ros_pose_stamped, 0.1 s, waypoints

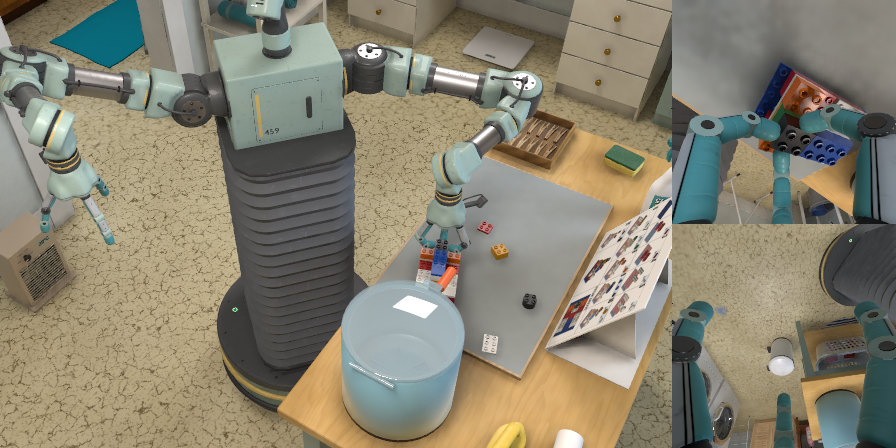R 322 -477 339, 0 0 -100, 0 100 0, 142, tips 0 -82 147, 71 41 147, -71 41 147. L 396 297 85, 7 -2 -100, 85 52 5, 26, tips 0 25 132, 11 -7 129, -21 -15 132. Base. Camera 1474 -261 1426, -66 18 -73, 28 96 -1
right_pose: {position: {x: 0.3224, y: -0.4771, z: 0.3390}, orientation: {x: -0.001, y: -1.000, z: -0.002, w: 0.001}}
right_gripper: {position: 0.1421}
right_thumb: {thumb_x: 0.0000, thumb_y: -0.0818, thumb_z: 0.1467}
right_index: {index_x: 0.0707, index_y: 0.0407, index_z: 0.1467}
right_middle: {middle_x: -0.0708, middle_y: 0.0407, middle_z: 0.1467}
left_pose: {position: {x: 0.3960, y: 0.2974, z: 0.0848}, orientation: {x: 0.488, y: 0.872, z: 0.009, w: 0.036}}
left_gripper: {position: 0.0264}
left_thumb: {thumb_x: 0.0000, thumb_y: 0.0251, thumb_z: 0.1322}
left_index: {index_x: 0.0108, index_y: -0.0067, index_z: 0.1290}
left_middle: {middle_x: -0.0207, middle_y: -0.0152, middle_z: 0.1319}
base: {forward: 0.0000, left: 0.0000, turn_left: 0.000}

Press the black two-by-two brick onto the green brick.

right_pose: {position: {x: 0.3209, y: -0.4771, z: 0.3395}, orientation: {x: -0.001, y: -1.000, z: -0.002, w: 0.000}}
left_pose: {position: {x: 0.4015, y: 0.3166, z: 0.1048}, orientation: {x: 0.487, y: 0.872, z: 0.006, w: 0.036}}
left_gripper: {position: 0.0348}
left_thumb: {thumb_x: 0.0000, thumb_y: 0.0297, thumb_z: 0.1322}
left_index: {index_x: 0.0165, index_y: -0.0104, index_z: 0.1301}
left_middle: {middle_x: -0.0258, middle_y: -0.0167, middle_z: 0.1329}
base: {forward: -0.0001, left: 0.0000, turn_left: 0.000}
